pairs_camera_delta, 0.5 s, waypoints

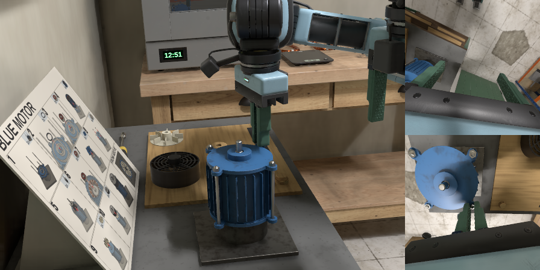R 102 4 837, 6 93 36, -33 -33 89, 9. L 260 -11 617, 6 93 36, 29 33 -90, 110. Base. Camera 479, -6 -93 -36

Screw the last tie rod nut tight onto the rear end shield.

R: position x=-1 y=+0 z=+0 rotation rx=+3.5 ry=+58.7 rz=+23.0 grip=-9 | L: position x=+0 y=-1 z=+0 | base forward=+0 left=+0 turn_left=+0.0
